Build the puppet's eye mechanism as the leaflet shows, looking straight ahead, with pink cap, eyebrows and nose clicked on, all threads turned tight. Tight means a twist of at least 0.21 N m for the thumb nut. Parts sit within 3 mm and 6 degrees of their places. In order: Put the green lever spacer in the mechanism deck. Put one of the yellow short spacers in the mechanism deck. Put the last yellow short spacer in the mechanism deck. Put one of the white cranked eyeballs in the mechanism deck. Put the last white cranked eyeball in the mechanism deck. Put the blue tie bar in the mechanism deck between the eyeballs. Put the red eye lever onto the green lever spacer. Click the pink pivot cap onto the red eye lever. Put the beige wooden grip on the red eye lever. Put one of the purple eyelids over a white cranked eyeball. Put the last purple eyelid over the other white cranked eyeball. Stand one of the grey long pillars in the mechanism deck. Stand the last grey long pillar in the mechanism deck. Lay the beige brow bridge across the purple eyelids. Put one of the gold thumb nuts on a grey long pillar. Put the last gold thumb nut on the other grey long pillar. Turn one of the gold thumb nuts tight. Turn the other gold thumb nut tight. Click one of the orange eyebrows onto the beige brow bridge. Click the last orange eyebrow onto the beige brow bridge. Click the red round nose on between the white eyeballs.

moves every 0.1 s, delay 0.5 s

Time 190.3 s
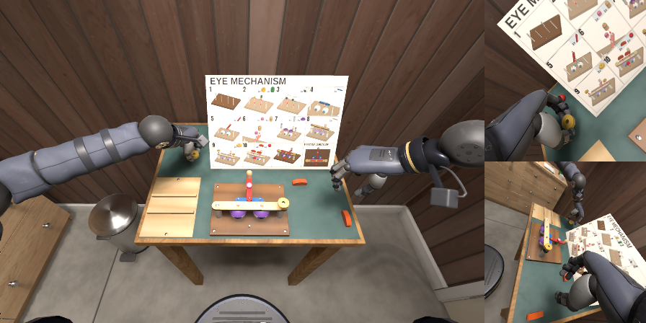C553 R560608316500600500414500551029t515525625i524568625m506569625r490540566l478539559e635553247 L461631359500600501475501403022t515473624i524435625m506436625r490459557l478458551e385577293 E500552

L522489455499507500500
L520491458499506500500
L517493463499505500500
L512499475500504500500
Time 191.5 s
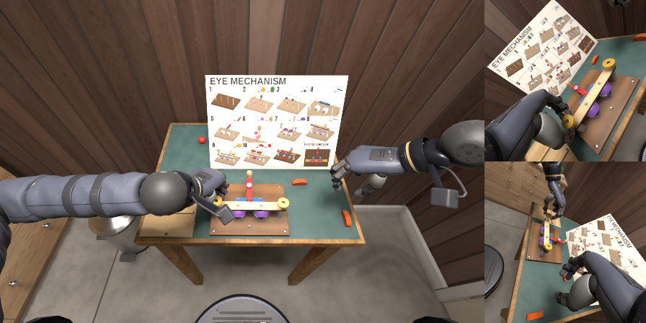C553 R560608316500600500414500551029t515525625i524568625m506569625r490540566l478539559e634553247 L480624317500600501456501410022t515473624i524435625m506436625r489457556l478458551e388582293 E500552

L500505501
L500506500
L500506499t500488497i499506498m500506498
L500499500t501485496i499507498m500506498
hold
Lm500507497
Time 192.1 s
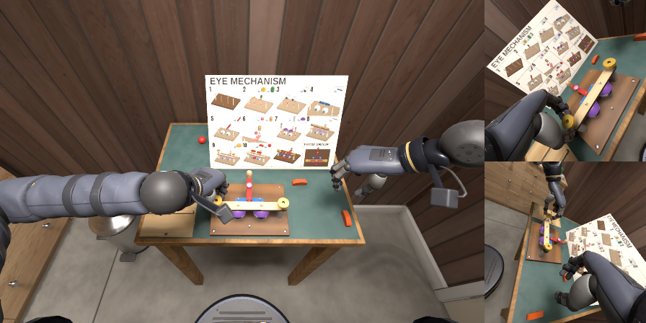C553 R560608316500600500414500551029t515525625i524568625m506569625r490540566l478539559e634553247 L480625318500600500456500410022t515473624i524435625m506436625r489457556l478458551e388582293 E500552

hold
hold
hold
L500497500
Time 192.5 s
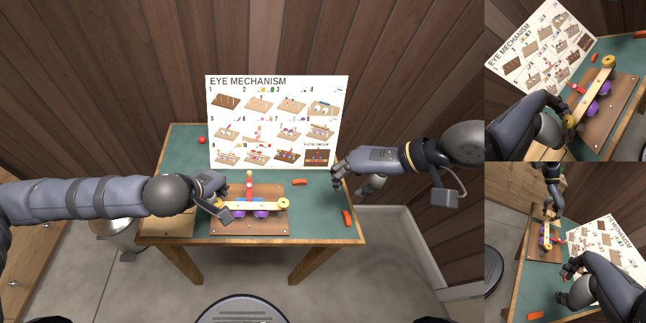C553 R560608316500600500414500551029t515525625i524568625m506569625r490540566l478539559e634553247 L480626318500600500456500410023t515473624i524435625m506436626r489457556l478458551e388583293 E500552

L500495500
L500496499
hold
hold
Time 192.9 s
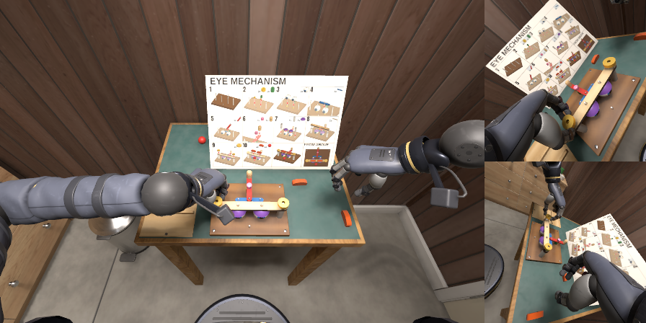C553 R560608316500600500414500551029t515525625i524568625m506569625r490540566l478539559e634553247 L480626318500600501456501410022t515473624i524435625m506436625r489457556l478458551e388582293 E500552

hold
L499500501
L499500501499501500500
L499501500
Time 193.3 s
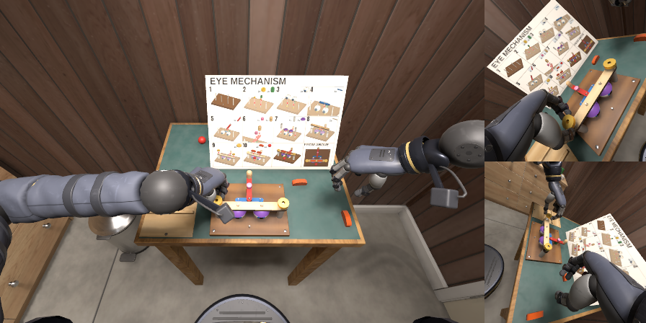C553 R560608316500600500414500551029t515525625i524568625m506569625r490540566l478539559e634553247 L480624318500600500456500410022t515473624i524435625m506436625r489457556l478458551e388582293 E500552

L500504500
L500506500
L500506499
L500505499
L500504500
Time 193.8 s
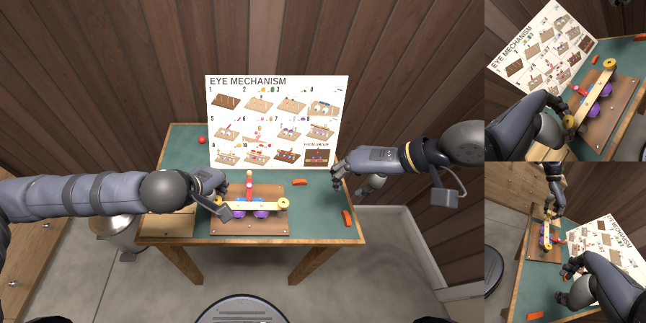C553 R560608316500600500414500551029t515525625i524568625m506569625r490540566l478539559e634553247 L480624318500600500456500410022t515473624i524435625m506436625r489457556l478458551e388581293 E500552

hold
hold
hold
R496496500500495500500t500496500i500505500m500505500 Lt501489498i499504499m500504499
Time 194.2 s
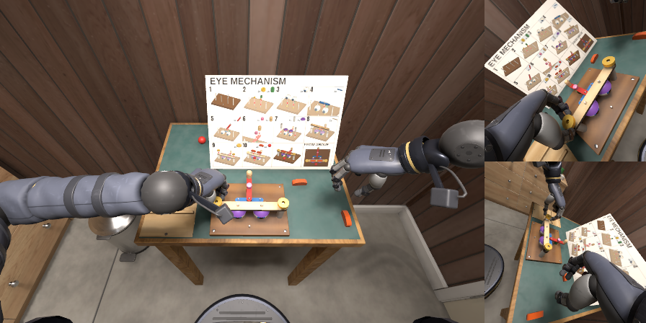C553 R560608316500600500414500551029t515525625i524568625m506569625r490540566l478539559e634553247 L480627318500600500456500410022t515473624i524435625m506436625r489457556l478458551e388583292 E500552

R490493500500489500500t500495500i500506500m500506500 Lt500497500i500501500m500501500
R482498501500481500500 Lt500501500i500499500m500499500
R477506502500474500500 Lt500502500i500498500m500498500
R474511502500470500500 Lt500503500i500497500m500497500
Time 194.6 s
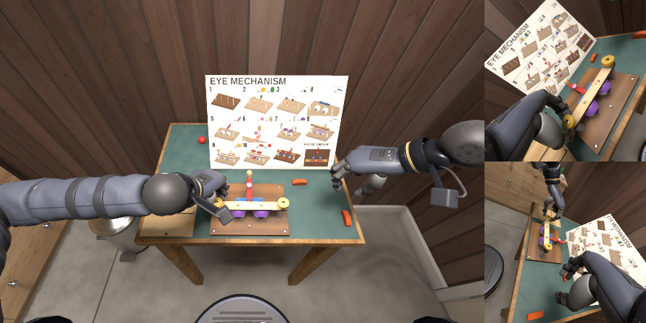C553 R560608316500600500414500551029t515525625i524568625m506569625r490540566l478539559e634553247 L480627318500600500456500410022t515473624i524435625m506436625r489457556l478458551e388583292 E500552

R473512501500470500500 Lt500504500i500495500m500495500
R473512500500470500500 Lt500506500i500493500m500492500r500501502l500501501
R474512500500470500500 L500500499t500504500r500502506l501502505
R474513500500470500500e475514540 Lr500501504
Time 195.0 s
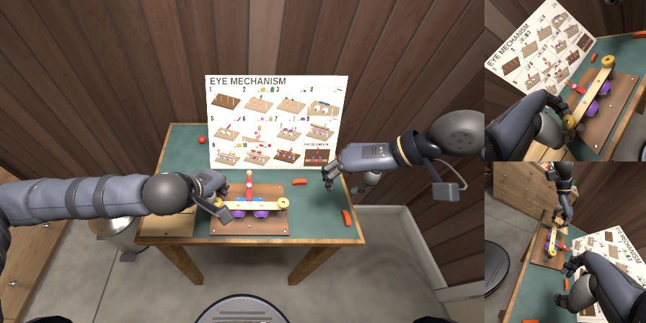C553 R554607316500600500405500531039t514520625i524574625m506574625r490540566l478539559e633555252 L480627318500600500456500410025t515475625i524434625m506435625r489457556l478458551e388583292 E500552

R473513500500470500500e472511540 Lr500501506l501502504
R473512501500470500500 Lr500501505l500501504
R474513501500471499500 Ll500500504
R477516500500474499500
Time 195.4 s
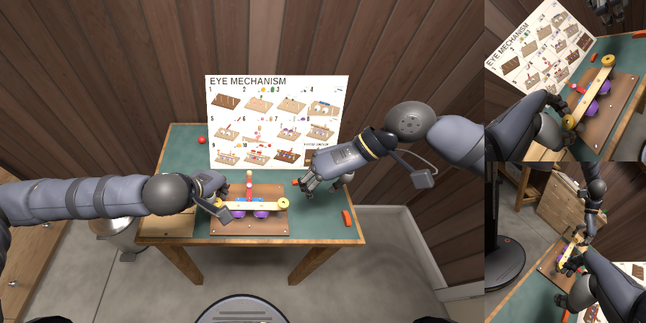C553 R541613316500600500402500481040t514520625i524574625m506575625r490540566l478539559e625564274 L480627318500600500456500410039t515480625i524427625m506427625r490458558l478459552e388583292 E500552

R480519500500478500500 Lr500500501
R488519500500487500500
R496517500500495500500
R501509500
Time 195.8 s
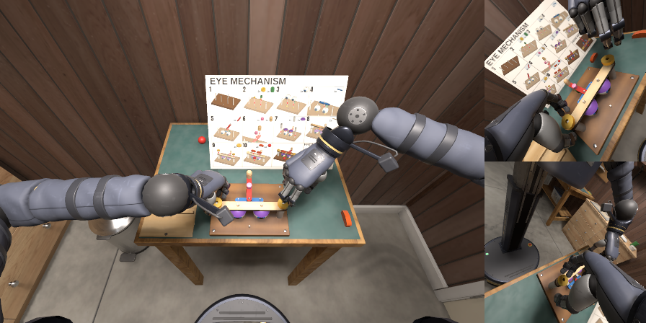C553 R531618317500600500417500445040t514520625i524574625m506575625r490540566l478539559e616568286 L480628318500600500456500410040t515481625i524426625m506426625r490460564l478461558e388583292 E500552

R501503500
hold
hold
R519500500 L481499494
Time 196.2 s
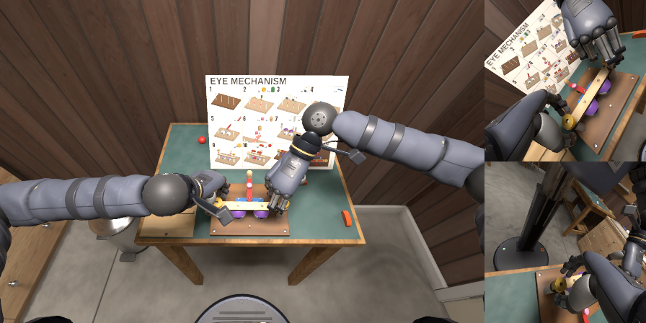C553 R525626317501600499434500425040t514520625i524574625m506575625r490540566l478539559e604573296 L480627318500600500456500410040t515481625i524426625m506426625r490460566l478461559e388583292 E500552

R532500501 L469498489
R511499502e506494497 L490499491
R482499509m500492499e486499513 L521500494i499505500
R473500523m500492499e474502521 L534501486499501500500i501506500
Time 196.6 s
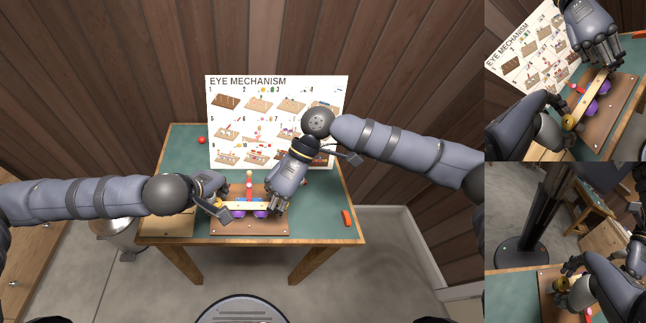C553 R525627317500600500434500424040t514520625i524574625m506575625r490540566l478539559e603574296 L480627318500600500456500410040t515481625i524426625m506426625r490460566l478461559e388583292 E500552

R479501529m499492498 L532501480i501510499
R477500501 L526501503i500508499e525506519
R475499468i498490499m500501500 L518501531i500501500m500509499e518495518
R493499468i500497500 L499500529500500500500i500498501m500503500
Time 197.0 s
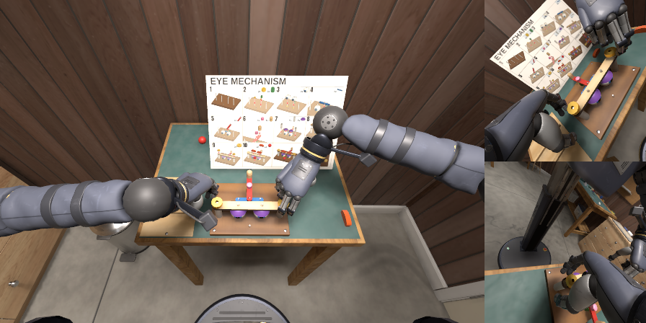C553 R529627319500600500435500424042t514520625i524574625m507579626r490540566l478539559e606573296 L476627316500600500457500410044t515481625i522418626m506426625r490460566l478461559e385582290 E500552

R515499485i500499500 L481500511i500497500m500501500
R520500484t504501500i500501500m500501500 L476500511m500499500
R517500478t508502500i500501500 L477500516t492497500
R526501497t510508500 L473499496t492491499
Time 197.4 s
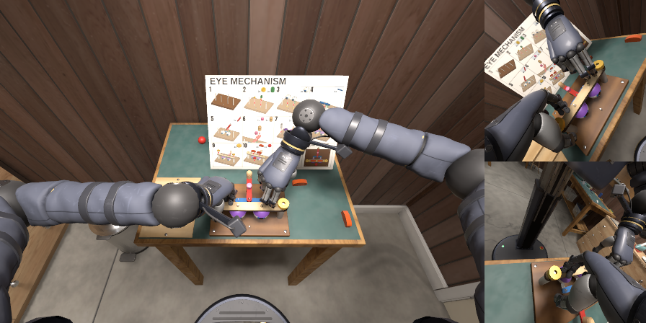C553 R519627320500600499434500424039t514520625i524575625m506572624r490540566l478539559e598574300 L486627316500600500456499410039t515481625i523428625m506425626r490460566l478461559e393586295 E500552

R533501523t506511499 L473499469t496491499
R511500526t501503500 L496500471t500498499
R481499518t498500500e481499517 L523500487t502501500e521512517
R472500525m499498500 L534501486e532516524
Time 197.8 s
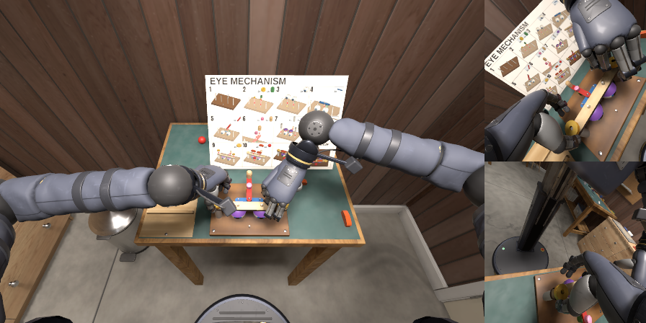C553 R523627312500600500434500425049t510510625i523574625m506574625r490540566l478539559e604574296 L480627323500600499456499410048t519489625i524426625m506426626r490460566l478461559e389582294 E500552

R479500529m498495499 L532501480i502508500e531517519
R477500500 L526501503i501508500m501505499e525508517
R475499468i499491499m500499500 L519501531i500502500m501509498e517498516
R493499468i500497500m501500500 L499500529
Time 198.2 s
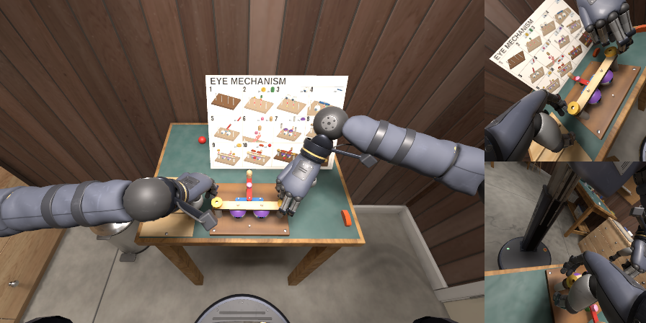C553 R530627318500600499435499424040t517521624i524574625m508578626r490540566l478539559e608574294 L474627316499600501457500410041t513479624i521422625m506426626r490460566l478461559e381581287 E500552

R515500485i500499500 L481500511i500498500m500501500
R520501484i500501500 L476500511i500499500m500499501
R517500478t508503500 L477500517t492497500
R526500497t509509500 L474499496t492492499m500499500
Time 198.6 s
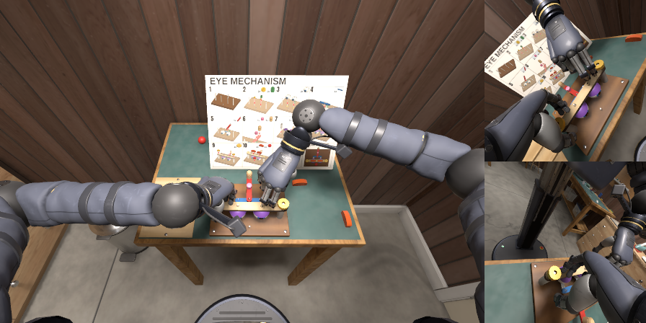C553 R519628320500600499434500424040t515520624i524575625m506574625r490540566l478539559e598574300 L486627315500600500456499410040t515481624i524427625m506425625r490460566l478461559e393586295 E500552

R533500523t506511499 L474499469t496491499
R511500526t500503500 L496500471t500498500e494502492
R481500517t498500500 L522501487e521511516
R472500524t498498500 L534501486t502501500e531517523
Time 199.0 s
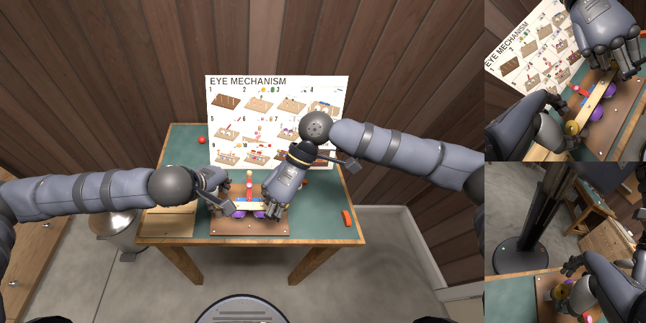C553 R524627311500600500434500424048t513511625i524574625m507574625r490540566l478539559e606574294 L479628324500600499456499410046t516487625i524426625m507426626r490460566l478461559e387582292 E500552

R479501529t499499500m498495499 L532501479i502508499
R478500501i499494500 L526501503i501507499m501505499
R475499469i499491499e497501502 L518501532i500501500m500509499
R493499468i500497500m500501500 L499499530
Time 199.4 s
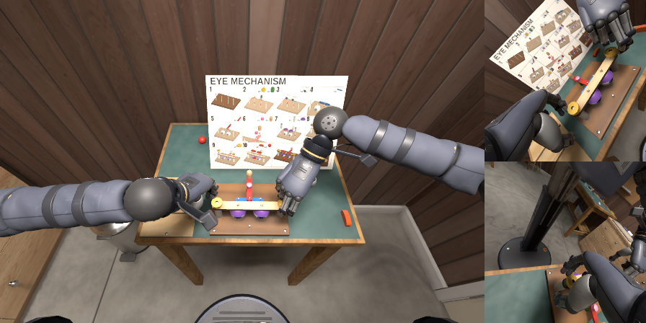C553 R530628318500600499435499424040t517521624i524574625m508578626r490540566l478539559e608573294 L474627316499600501457500410041t513480624i522422626m507425625r490460566l478461559e382581287 E500552

R515500484i499500500 L481499511m500501500
R520500484i500501500 L476500511m500499500
R517500478t508503500i500501500 L477500517t492498500
R526500497t509509500 L473499496t491492499
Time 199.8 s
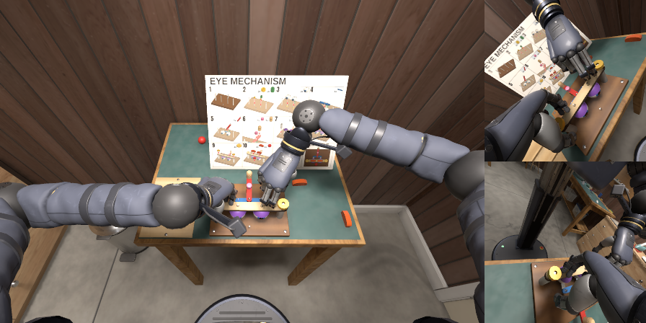C553 R518628318500600499434500424040t515519624i524574625m506574625r490540566l478539559e598575300 L486628318499600499456499410039t515480624i524427625m507425625r490460566l478461559e394586296 E500552

R533501523t505511500 L473499470t495491499e472491474
R511500526t500503500 L496500472t500498500e494501492
R481500517500500500500t498499500 L523501487t502500500e521512516
R472500524m499497500 L534501485
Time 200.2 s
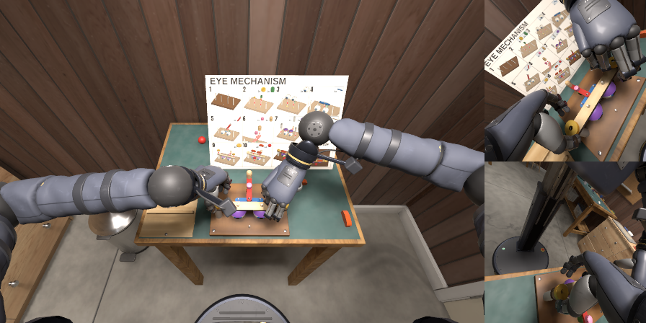C553 R524627311500600500434500424048t513512624i524574625m506575625r490540566l478539559e606574295 L479628324500600499456499410046t517487625i524426625m506426625r490460566l478461559e387583292 E500552

R481501529 L529501478
R494500504i499494500m500497500 L511501495t501501500i501507499m501505499
R503499475i499490499m500499500e513498491 L494501518i500502500m501511498
R505499474i500492499 L489500521i500499500m500509498
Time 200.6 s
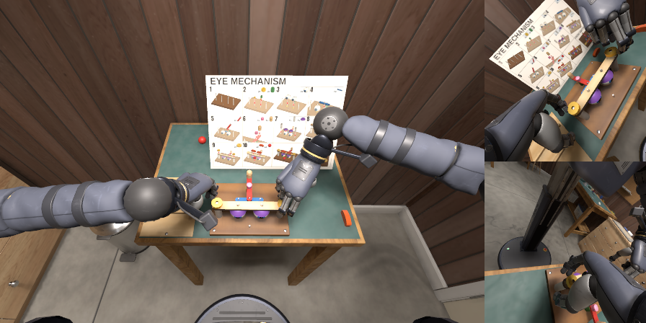C553 R530628318500600499435499424040t517521624i524574625m507578626r490540566l478539559e608573294 L474627316499600501457500410041t513480624i522422626m506426625r490460566l478461559e381581287 E500552

R502499489m500501500 Li500499500m499505499
Ri500501500 Lm499500500
Lm500498501
hold
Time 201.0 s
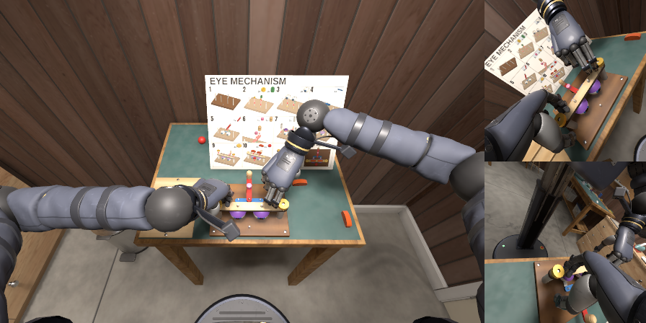C553 R523628321500600499434499425042t515519624i523578626m506574625r490540566l478539559e600574299 L482628313500600500456500410041t515480624i524427625m507421626r490460566l478461559e390587292 E500552

hold
L501499499m500499500
R500500499
L500500500
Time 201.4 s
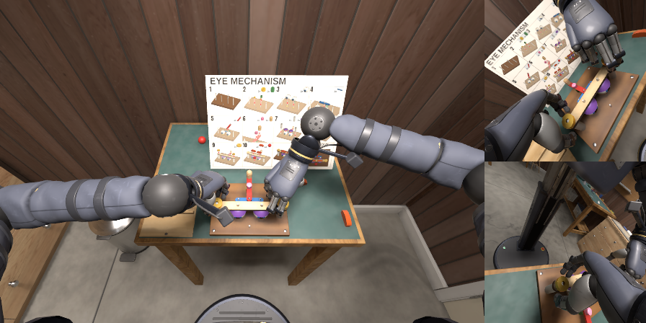C553 R524628317500600500434500425040t515519624i524573625m506574625r490540566l478539559e604574296 L480628317500600499456499410039t515481624i524426625m506427625r490460566l478461559e388584291 E500552

hold
L500500499
hold
R510500500 L490500497
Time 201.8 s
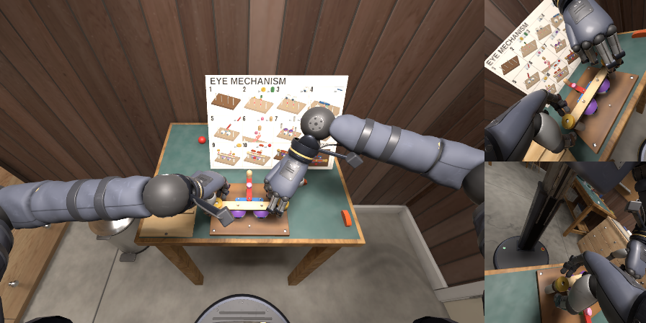C553 R524628317500600500434500425040t515519624i524574625m506575625r490540566l478539559e604574297 L480627317500600499456499410040t515481624i524426625m506426625r490460566l478461559e388584292 E500552

R529500501 L472500492
R523500502 L478500491
R494500504 L507501494i499506500
R475500515m500492498 L529501491i499508500e527513521
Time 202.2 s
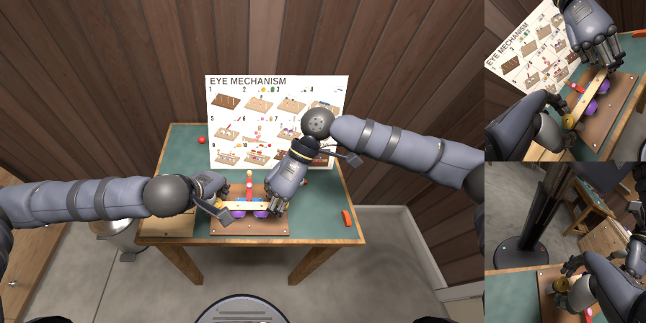C553 R524628317500600500434500425040t515519624i524574625m506575625r490540566l478539559e604574297 L480628317500600499456499410040t515481624i524426625m506426625r490460566l478461559e388584292 E500552

R477501529m499492498 L533501479i501511499e531516521
R479500516m499493499 L527501489i500512499
R474499482i498491500m500499501 L523501520i500504500m501510499
R482499465i499494500m500502501e502501498 L509499534i500498500m500507499
